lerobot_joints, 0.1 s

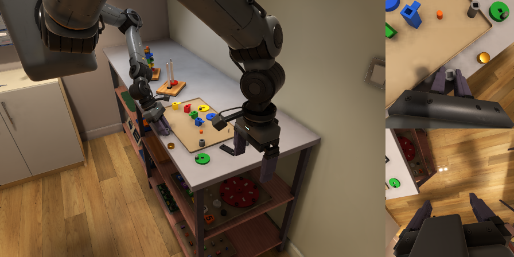R joints -14 124 -18 115 -46 17 120, 346 -524 259, 0 0 -100, 0 -100 0, 94. L joints 65 30 -125 115 -14 -49 -84, 316 29 19, 34 -34 -87, -71 -71 0, 23. Torso joints 728. Base. Camera 26 -896 686, 34 75 -57, 90 -43 -3
{"right_j1.pos": -14.2, "right_j2.pos": 124.1, "right_j3.pos": -17.7, "right_j4.pos": 114.7, "right_j5.pos": -46.2, "right_j6.pos": 17.2, "right_j7.pos": 120.4, "right_grip.pos": 100, "left_j1.pos": 64.7, "left_j2.pos": 29.8, "left_j3.pos": -124.9, "left_j4.pos": 114.7, "left_j5.pos": -14.3, "left_j6.pos": -49.1, "left_j7.pos": -83.7, "left_grip.pos": 25, "t1.pos": 727.8, "forward.pos": 0.0, "left.pos": 0.0, "turn_left.pos": 0.0}

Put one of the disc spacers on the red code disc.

{"right_j1.pos": -14.2, "right_j2.pos": 124.1, "right_j3.pos": -17.6, "right_j4.pos": 114.6, "right_j5.pos": -46.2, "right_j6.pos": 17.2, "right_j7.pos": 120.5, "right_grip.pos": 100, "left_j1.pos": 65.5, "left_j2.pos": 30.6, "left_j3.pos": -124.1, "left_j4.pos": 116.1, "left_j5.pos": -16.2, "left_j6.pos": -49.4, "left_j7.pos": -82.6, "left_grip.pos": 0, "t1.pos": 727.9, "forward.pos": 0.0, "left.pos": 0.1, "turn_left.pos": 0.0}
